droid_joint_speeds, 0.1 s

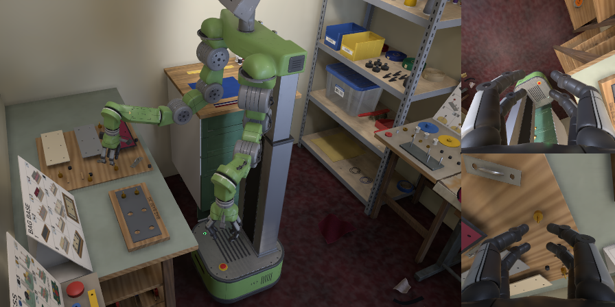R joints -6 5 47 60 127 129 79, 582 -174 886, 15 -9 -99, 53 85 0, 28, tips 18 -22 147, 18 22 146, -18 22 146, -18 -22 146. L joints 48 -29 85 61 111 159 -150, 326 472 944, 0 0 -100, 85 -52 0, 40, tips 18 28 147, 18 -28 146, -18 -28 146, -18 28 146. Torso joints 716. Base. Camera 763 1345 2031, -37 -71 -60, -90 43 4

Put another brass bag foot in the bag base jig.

[0.00, 0.02, -0.08, 0.01, 0.05, -0.08, 0.06, 0.78, 0.000, 0.000, 0.000, 0.000, 0.000, 0.000, 0.000, 0.000, 0.000, 0.000, 0.000, 0.000, 0.00, 0.00, 0.00, 0.00, 0.00, 0.00, 0.00, 0.68, 0.000, 0.000, 0.000, 0.000, 0.000, 0.000, 0.000, 0.000, 0.000, 0.000, 0.000, 0.000, 0.000, 0.000, 0.000, 0.00]
